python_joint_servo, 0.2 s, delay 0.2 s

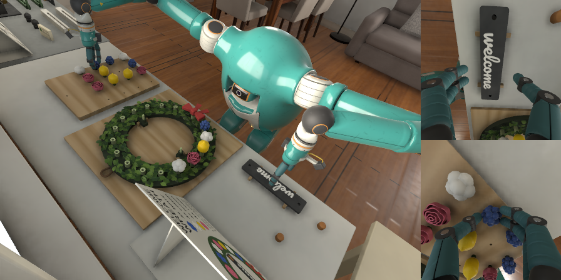R joints 106 109 -80 84 -74 83 -50, 474 -566 812, 1 1 -100, -63 -77 -1, 31, tips 0 -24 146, 12 24 147, -12 24 147. L joints 139 114 -93 141 -72 89 55, 339 319 844, -1 0 -100, 100 2 -1, 80, tips 0 49 146, 12 -48 147, -12 -48 147. Torso joints 295. Base. Camera 855 368 1413, -57 -37 -74, -68 71 16
right.servo_j([1.852, 1.900, -1.402, 1.473, -1.292, 1.455, -0.877])
right.gripper.move(0.031)
right.move_thumb(0.000, -0.024, 0.146)
right.move_index(0.012, 0.024, 0.147)
right.move_middle(-0.012, 0.024, 0.147)
left.servo_j([2.420, 1.997, -1.630, 2.461, -1.259, 1.546, 0.967])
left.gripper.move(0.080)
left.move_thumb(0.000, 0.049, 0.146)
left.move_index(0.012, -0.048, 0.147)
left.move_middle(-0.012, -0.048, 0.147)
torso.move(0.295)
base.move(0.000, 0.000, 0.000)

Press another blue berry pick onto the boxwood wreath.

right.servo_j([1.869, 1.904, -1.377, 1.466, -1.296, 1.497, -0.876])
right.gripper.move(0.014)
right.move_thumb(0.000, -0.015, 0.143)
right.move_index(0.012, 0.016, 0.145)
right.move_middle(-0.012, 0.016, 0.145)
